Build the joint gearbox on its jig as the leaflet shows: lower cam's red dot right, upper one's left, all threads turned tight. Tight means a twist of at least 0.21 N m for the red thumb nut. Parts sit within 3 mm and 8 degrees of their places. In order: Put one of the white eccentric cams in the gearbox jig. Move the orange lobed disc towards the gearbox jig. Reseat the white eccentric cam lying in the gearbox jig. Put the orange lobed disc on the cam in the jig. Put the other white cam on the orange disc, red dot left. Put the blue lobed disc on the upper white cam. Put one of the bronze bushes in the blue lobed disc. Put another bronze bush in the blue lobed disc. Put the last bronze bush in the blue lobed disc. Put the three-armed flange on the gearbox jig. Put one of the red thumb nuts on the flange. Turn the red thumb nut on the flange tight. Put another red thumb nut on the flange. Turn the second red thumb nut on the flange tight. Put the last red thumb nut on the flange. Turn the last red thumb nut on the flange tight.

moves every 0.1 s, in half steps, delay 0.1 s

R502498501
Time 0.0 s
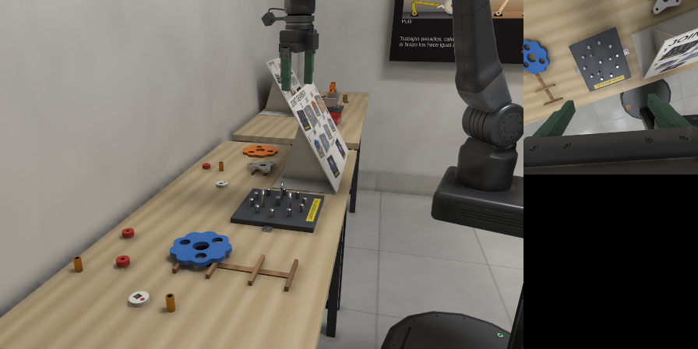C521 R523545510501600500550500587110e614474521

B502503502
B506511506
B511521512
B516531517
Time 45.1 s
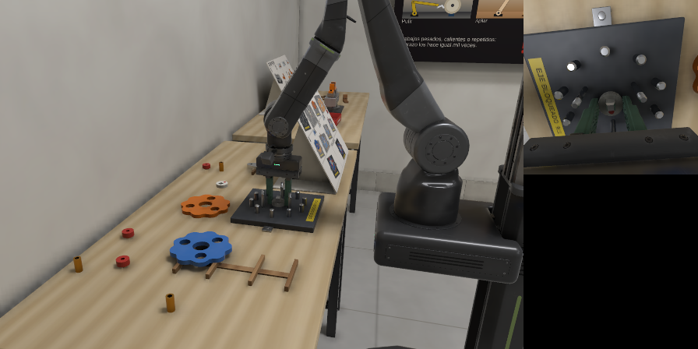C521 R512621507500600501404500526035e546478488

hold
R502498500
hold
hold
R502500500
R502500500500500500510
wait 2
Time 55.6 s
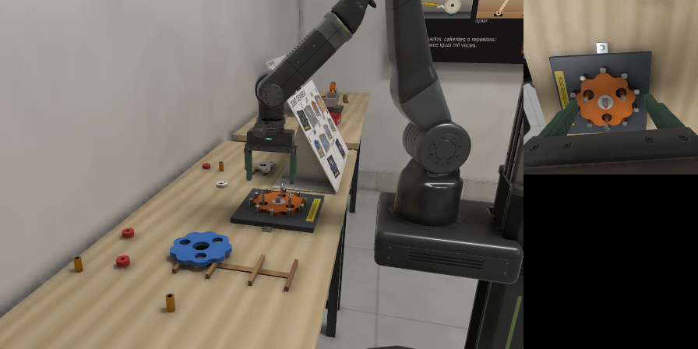C521 R505600501500600500402500520090e562471484

R438498589500476500490
R438502591500476500500
R438500591502474500490
R438500591502474500500
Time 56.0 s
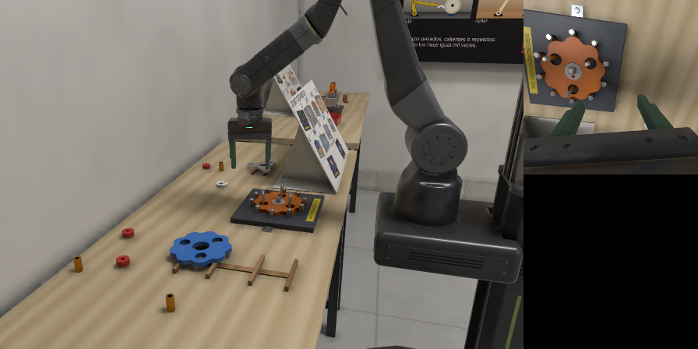C521 R492599520500600499400500502070e553475492

R438500589500474502490
R440500589500474502500
R443514585502476500492
R449538573502480500500
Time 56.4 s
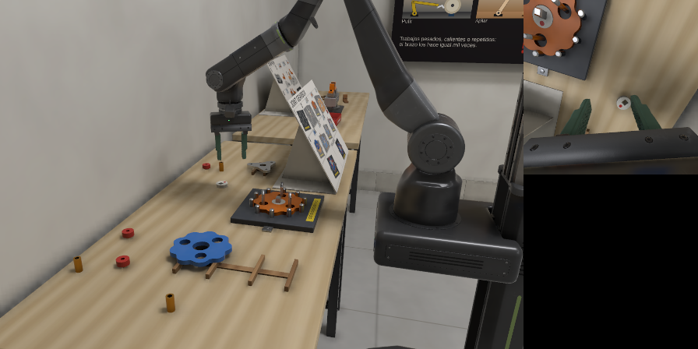C521 R478600540500600499402500482051e542483502

R463560553502486502500
R481576530502492502500
R494574512
R500558502
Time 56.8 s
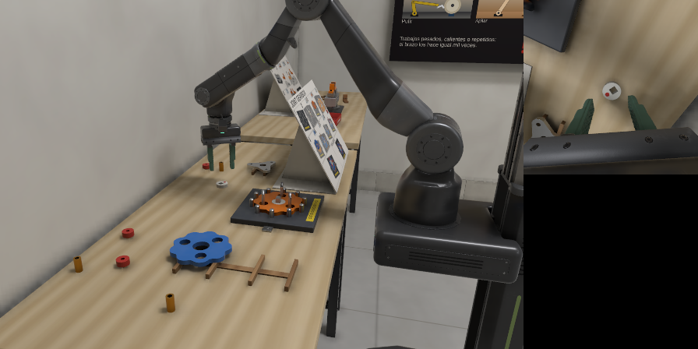C521 R470614550501600500404500473051e530494510

R502534498500500502500
R502514498
R502502498
hold
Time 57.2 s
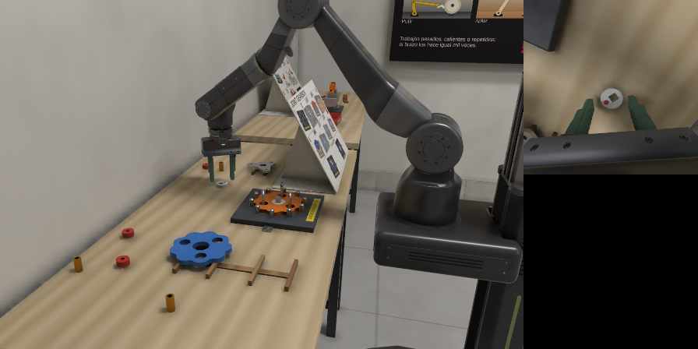C521 R470621550500600500404500473051e526498512

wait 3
R502498498
hold
R500498498
R500498498
hold
R502500498
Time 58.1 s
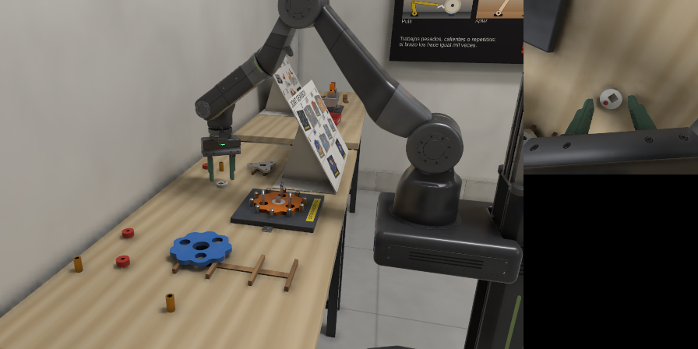C521 R470621550500600500404500473051e526498512

R502508498
R502518498
R500520498
R500516498500502498500
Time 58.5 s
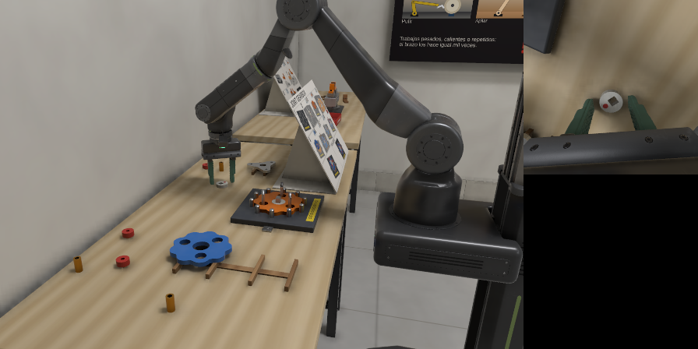C521 R470623550500600500404500473051e525499512

hold
R502502500500500500500
hold
R502498498500500500472
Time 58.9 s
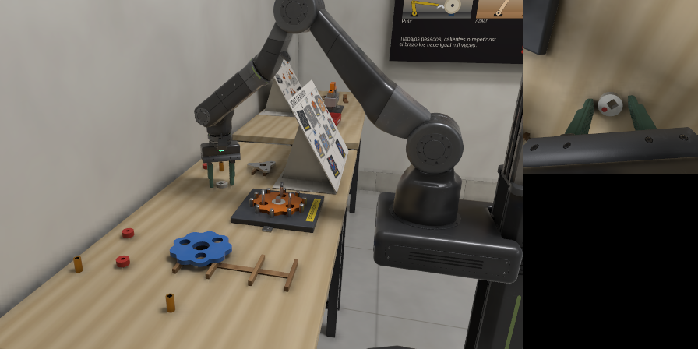C521 R470625550500600500404500473051e523501513

R502498498
hold
hold
hold
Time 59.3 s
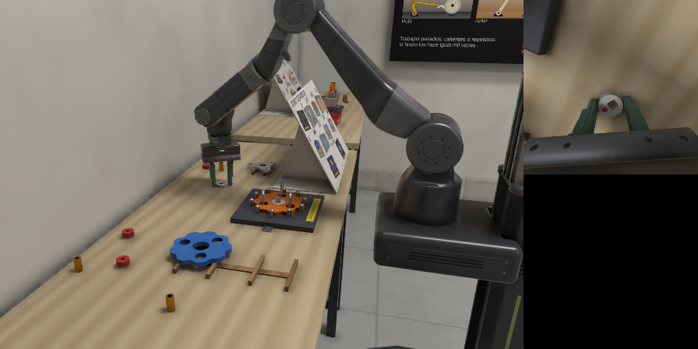C521 R470625549501600500404501473035e524501512

hold
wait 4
R502472500
R502446500
R502428498
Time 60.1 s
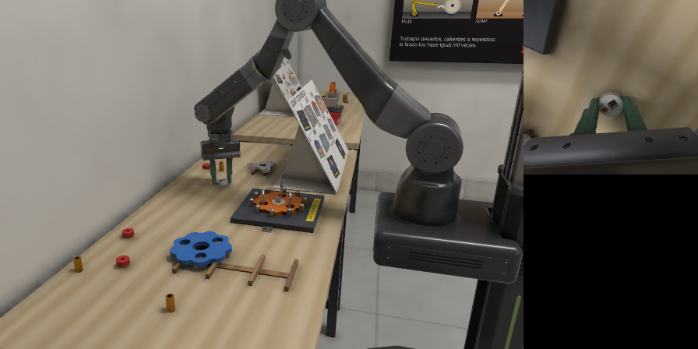C521 R470621550500600500404500473035e525500512

R500420498500502500500
R496420492500516500500
R492430484500536500500
R484458474500558500500
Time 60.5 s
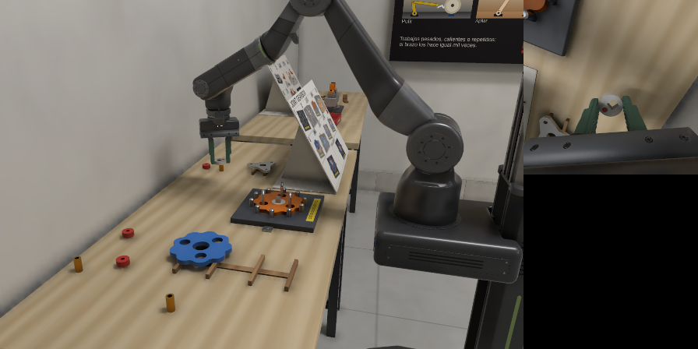C521 R469605548500600500402500482035e532492509

R479484466500576500500
R493498460500584500500
R515498456500586500500
R543496449500586502500
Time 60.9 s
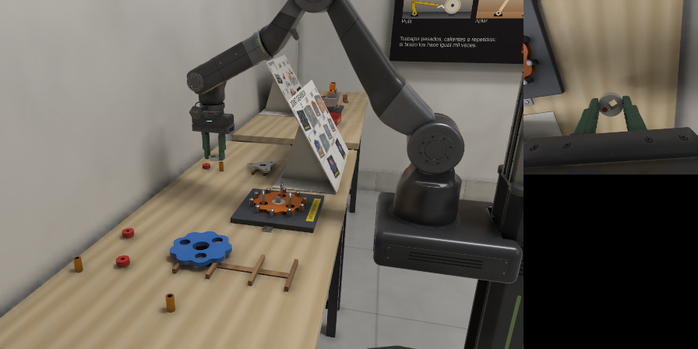C521 R467601541500600500408500539035e533490505

R563498445500586502500
R573498443498586500500
R573498443498586500500
R573498443498586500500
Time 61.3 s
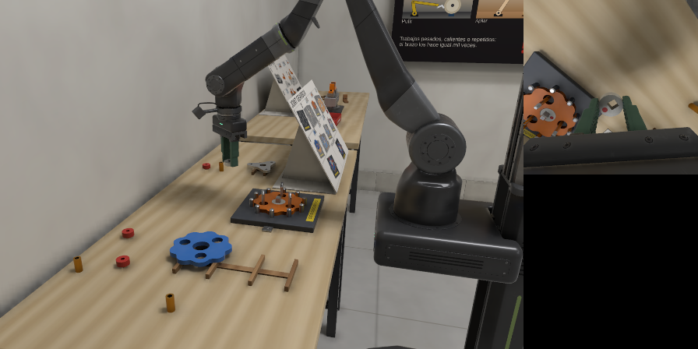C521 R480601529500600500451500587035e541482499

R573498443498586500500
R573498443498586500500
R573500445498586500500
R573500445498586500500
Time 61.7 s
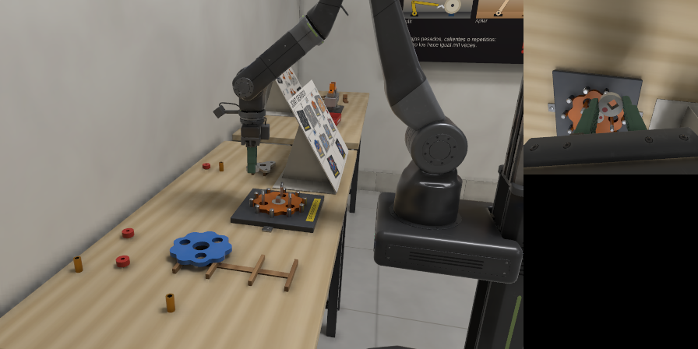C521 R496601517499600500514500599035e553475492

R571504445498584498500
R557526455498568498500
R539550469500548500500
R520554484500526500500
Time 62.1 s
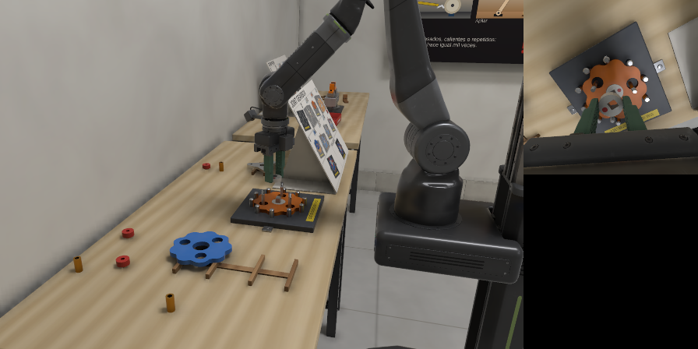C521 R510605506499600500565500576035e561471487

R508544496
R502524500
hold
hold
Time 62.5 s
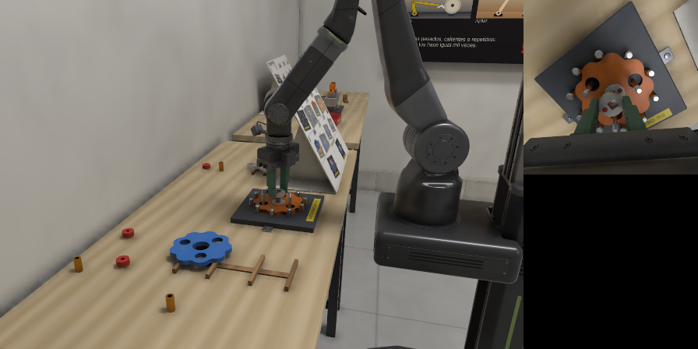C521 R511613505500600500570500571035e554474487

R502500500
R500502500
R500506502
R502506502
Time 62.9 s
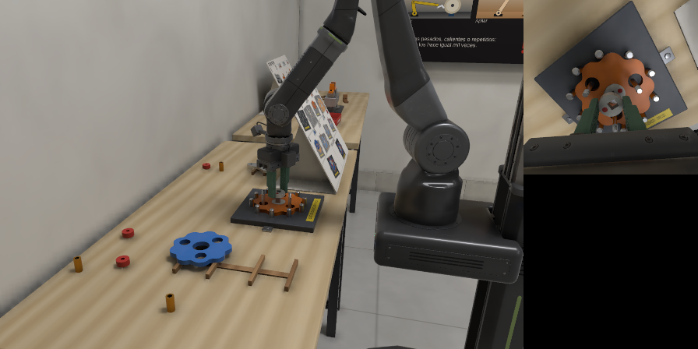C521 R511614505500600500570500572035e554474487

R502506500
R502506500
R500508500
R502508500
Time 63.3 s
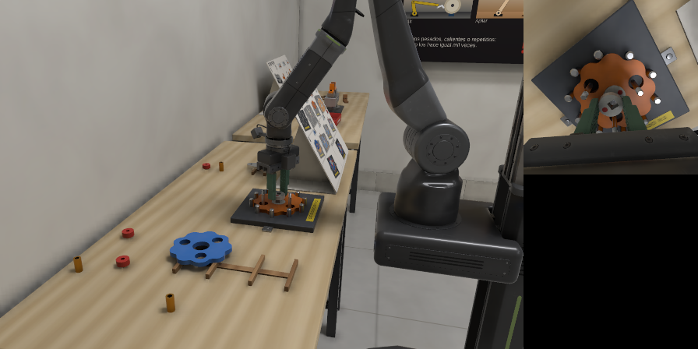C521 R511615505500600500570500572035e552475487

R502506500
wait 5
R502500500
hold
hold
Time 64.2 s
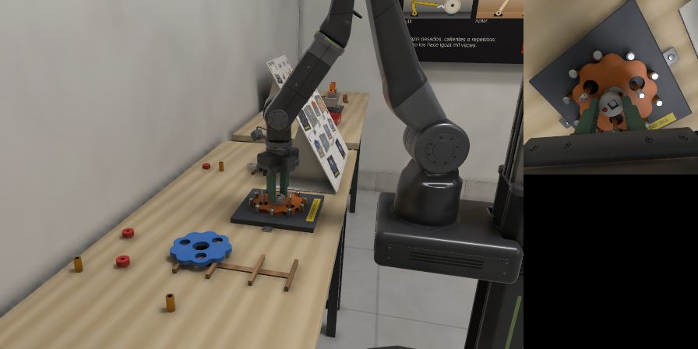C521 R511617505500600500570500572035e550476487

hold
R502502500
R504506500
R504508500
R504510500
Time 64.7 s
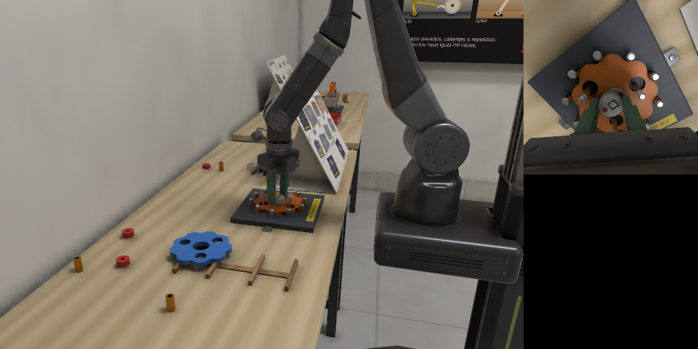C521 R511617505499600500570501572035e550476487

R504508500
hold
hold
hold
R502500500500502500510
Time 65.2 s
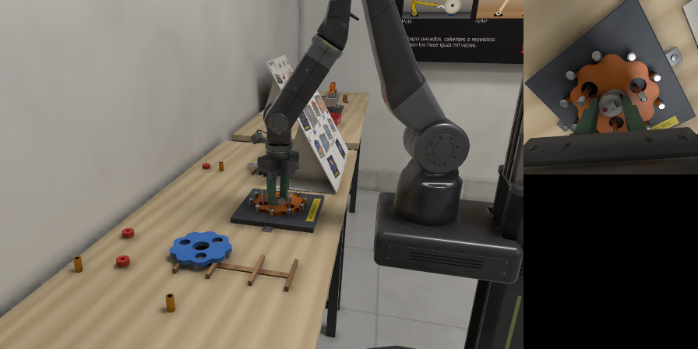C521 R511619505499600500570501572035e548477487

hold
R502500500500500500500
R502500500
R502486500
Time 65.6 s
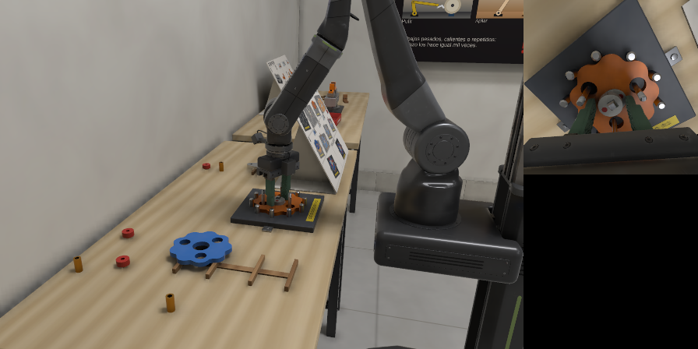C521 R511619505499600500570501571045e548477487

R502462500
R500438500
R498424498
R484428482500496500510
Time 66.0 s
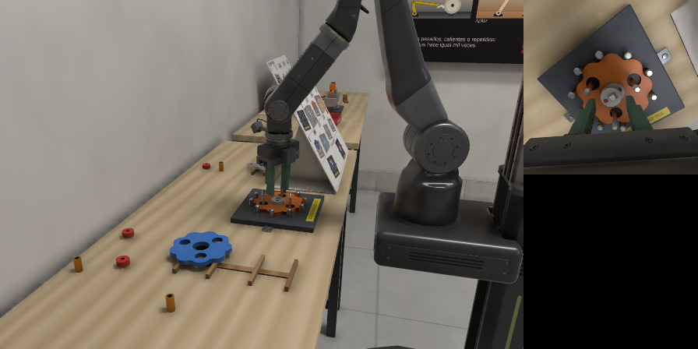C521 R511609505499600500570501571045e556473487

R457448459500490500500
R435472439500486498521
R425490429500486498500
R421498427500484500511
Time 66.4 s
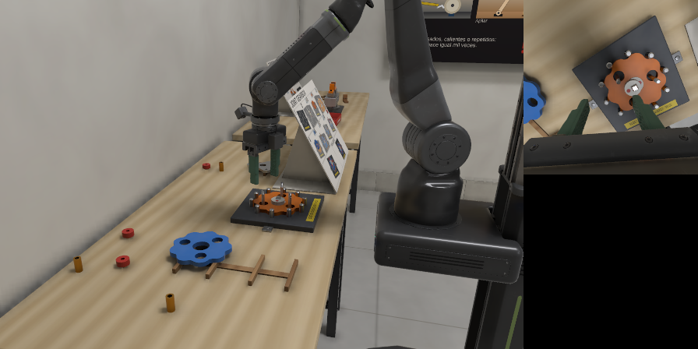C521 R501599495500600500565500576066e562471483

R421500427500484500500
R421500425498484500511
R421500425498484502500
R421498427500484502511
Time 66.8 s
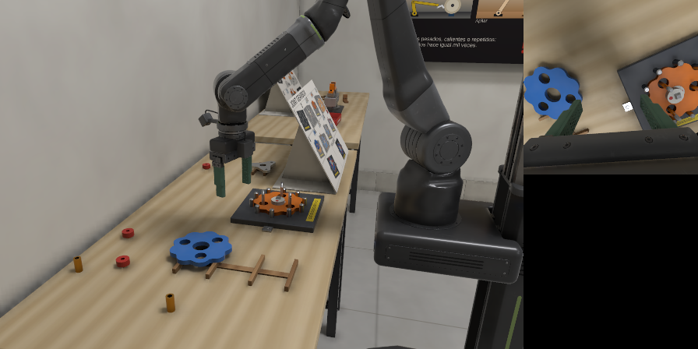C521 R483600479500600500555500584087e551476476

R421498427500484500500
R425508429498484500509
R429524435498484500500
R443544447500488502503
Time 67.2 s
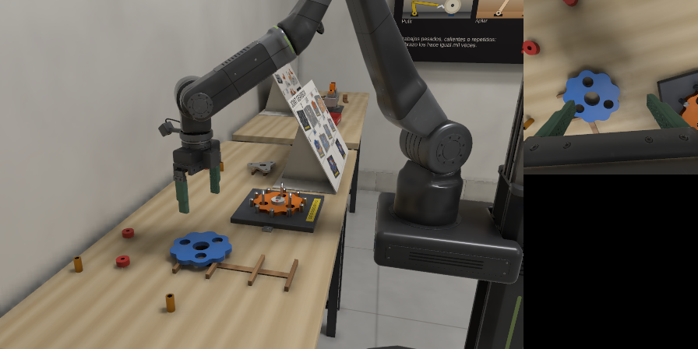C521 R465601463500600500544500590107e540484468

R463566467500492502500
R484570482
R496556496
R502532502
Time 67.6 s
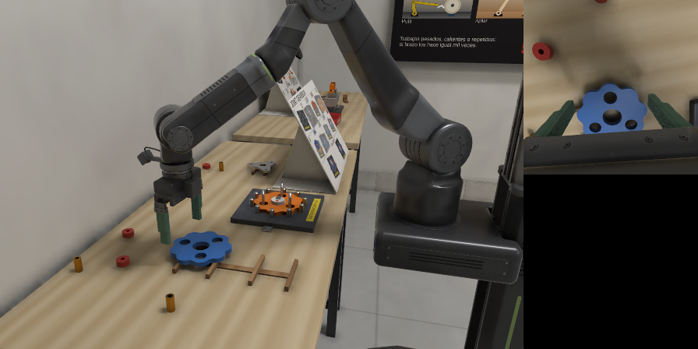C521 R458615456500600501539499592110e528494461

R502512502
hold
R502498502
hold
hold
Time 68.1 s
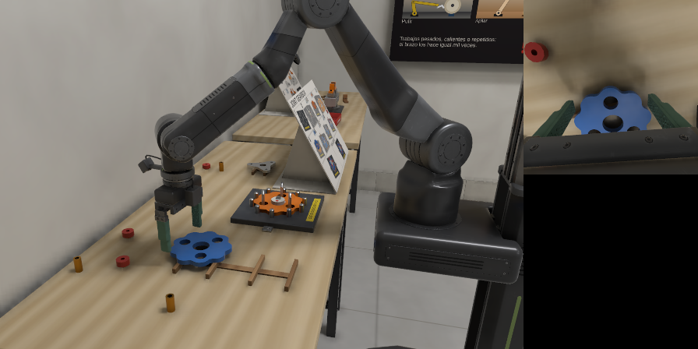C521 R458618456500600500539500592110e526496461

hold
hold
R502498502
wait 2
R502508502
R502518500
R502520500
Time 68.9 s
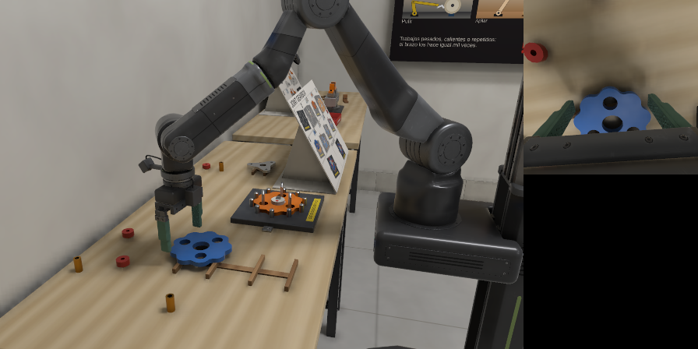C521 R458619456500600500539500592110e526497461

R504516500
hold
R502500500
R502498500498498500476
